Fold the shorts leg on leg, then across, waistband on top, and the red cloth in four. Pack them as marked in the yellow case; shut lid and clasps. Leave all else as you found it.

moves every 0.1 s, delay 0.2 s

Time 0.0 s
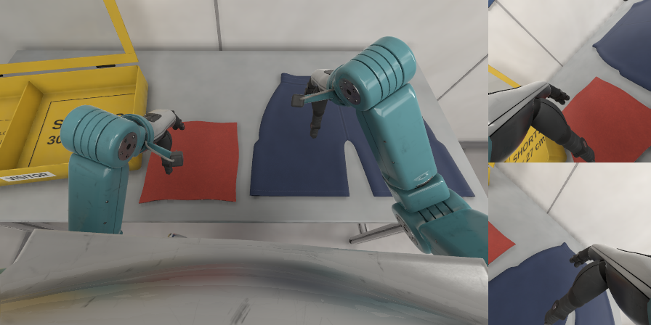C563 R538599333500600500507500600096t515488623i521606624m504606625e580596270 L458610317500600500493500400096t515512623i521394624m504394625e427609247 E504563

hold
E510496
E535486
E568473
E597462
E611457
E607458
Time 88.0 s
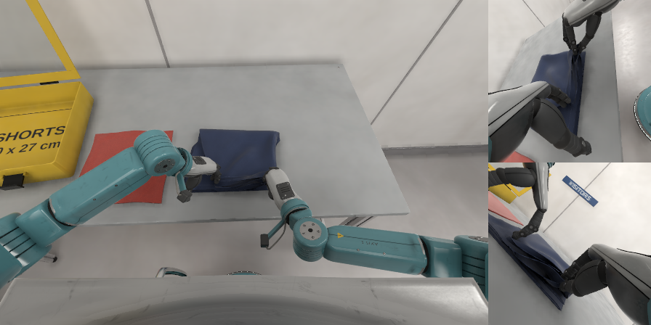C558 R516641322486582556479443579000t513537625i522549625m503548626e597596259 L469640316483597484431476432084t515503624i521404625m505404625e400593266 E500558

L492489492502500497500i500499500
L493488493503500497500
L494487494503500498500
L495488495502500498500
L496491496
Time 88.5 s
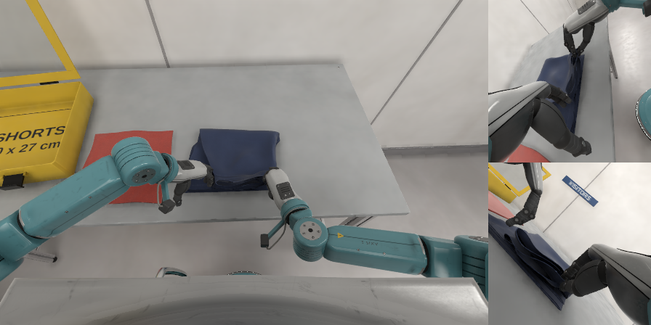C558 R516641323486582556479443579000t513537625i522549625m503548626e597596259 L464635311488599489430484431083t515503624i522404625m505404625e393591261 E500558

L498495497500500499500
Le496496501
L500499500
hold
hold
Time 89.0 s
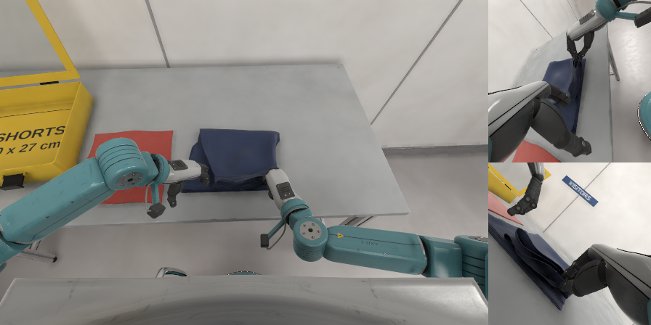C558 R516641323486582556479443579000t513537625i522549625m503548626e597596259 L463632310490599490429485431083t515503624i522404625m505404625e390589260 E500558

Rt506537482i496477488m502488493
Rt504525490i498487494m501495496
Rt502508497i499501499m501504499
Rt501500499i499509501m501509499
Ri496511501m501508500
Rt502498500i497506499m500506500
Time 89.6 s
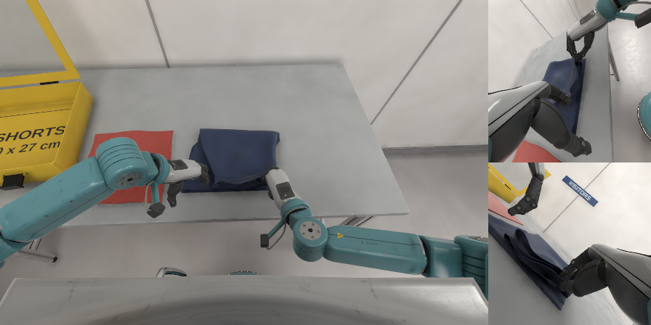C558 R516641322486582556479443579002t514538624i523555626m504555625e597596259 L463632310489599490429485431083t515503624i522404625m505404625e390589261 E500558

Ri497503499m500504500
hold
R500500499t500495500i498506499m500506500
R501500498t500494500i499506499m500507500
R501500496i500506499m500507500
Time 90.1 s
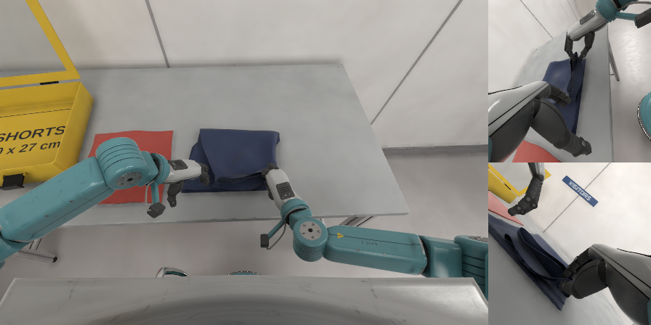C558 R516641322486582556479443579013t515534624i519562625m504562625e597596259 L463632310489599490429485431083t515503624i522404625m505404625e390589260 E500558

R502499494499500500500t500493500i500508500m501509500
R502498491t500494500i500507500m501508500
R503497488498500499500i501505500m501506500
R504496485497500499500t500497500i501503500m500504500
R504494483496500499500
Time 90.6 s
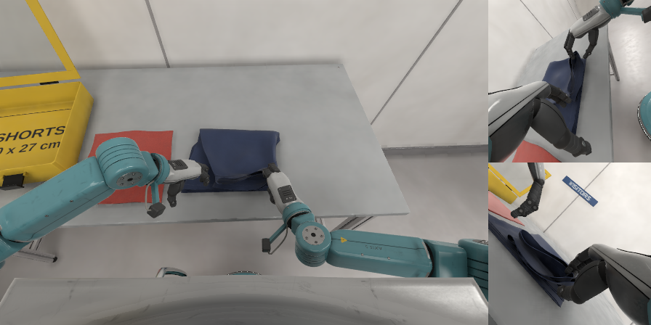C558 R517640318486583554479444580031t515526624i520572624m505572625e599596257 L463632310490599490429485431083t515503624i522404625m505404625e390589260 E500558

R504492484495501499500t500496500i501503500m500504500
R504491487492501498500i501502501m500502501
R503490490489500497500t500494500i500502501
R503488491488500497500t500496500i500500501m499499500e505493510
R504488491488500497500t500495500i500501500m499500500
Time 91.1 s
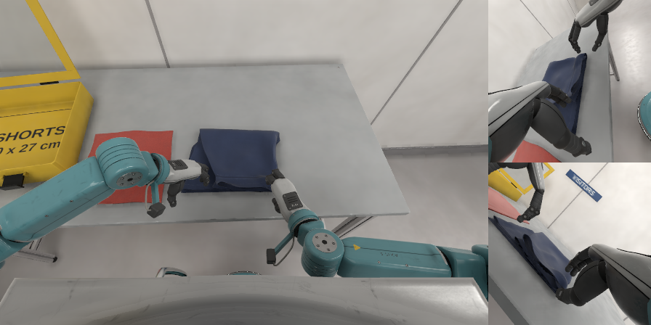C558 R519635310489590541478457588040t515521624i521576625m505576626e602594256 L463632310489599490429485431083t515503624i522404625m505404625e390589261 E500558

R503488492489500497500
R502489494491500497500t500497500i500502500m500502500
R502492496494500498500
R501494498496500499500
hold
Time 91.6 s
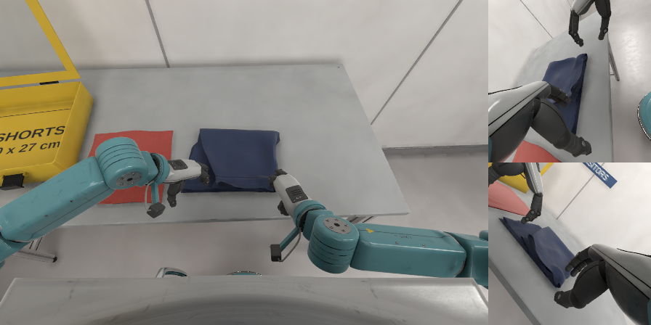C558 R521630306493596527477472593046t515517624i521577625m504577625e603591260 L463632310489599490429485431083t515503624i522404625m505404625e390588261 E500558

hold
R500500500
hold
B500501500
B500508500
B500517500
B499528500
